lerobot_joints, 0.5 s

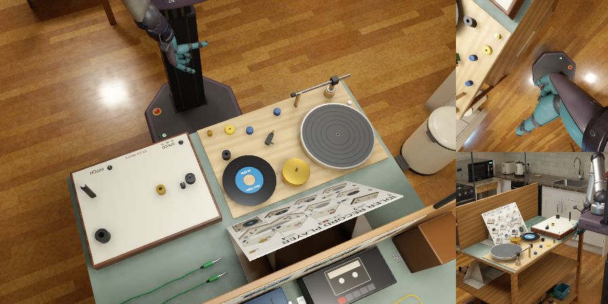R joints 52 50 15 142 83 11 -39, 257 7 165, 3 87 -48, 13 -48 -87, 72, tips 15 -12 123, 15 105 124, 6 44 74, -10 40 66, -21 39 60. Torso joints 909. Base. Camera 1059 -161 1161, -40 14 -91, 33 94 0
{"j1.pos": 52.2, "j2.pos": 49.7, "j3.pos": 14.5, "j4.pos": 141.7, "j5.pos": 82.5, "j6.pos": 10.8, "j7.pos": -38.7, "grip.pos": 75, "thumb_x.pos": 15.1, "thumb_y.pos": -12.3, "thumb_z.pos": 123.0, "index_x.pos": 14.9, "index_y.pos": 105.4, "index_z.pos": 123.6, "middle_x.pos": 6.0, "middle_y.pos": 43.8, "middle_z.pos": 74.0, "ring_x.pos": -9.7, "ring_y.pos": 40.3, "ring_z.pos": 66.1, "little_x.pos": -20.7, "little_y.pos": 38.8, "little_z.pos": 59.7, "t1.pos": 908.6, "forward.pos": 0.0, "left.pos": 0.0, "turn_left.pos": 0.0}

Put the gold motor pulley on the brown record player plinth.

{"j1.pos": 34.6, "j2.pos": 52.0, "j3.pos": 20.3, "j4.pos": 139.6, "j5.pos": 56.1, "j6.pos": -26.9, "j7.pos": 5.8, "grip.pos": 75, "thumb_x.pos": 14.9, "thumb_y.pos": -12.0, "thumb_z.pos": 123.1, "index_x.pos": 14.8, "index_y.pos": 105.7, "index_z.pos": 124.2, "middle_x.pos": 6.0, "middle_y.pos": 43.8, "middle_z.pos": 73.9, "ring_x.pos": -9.8, "ring_y.pos": 40.3, "ring_z.pos": 66.5, "little_x.pos": -20.2, "little_y.pos": 39.1, "little_z.pos": 59.6, "t1.pos": 908.6, "forward.pos": 0.1, "left.pos": -0.1, "turn_left.pos": 0.0}
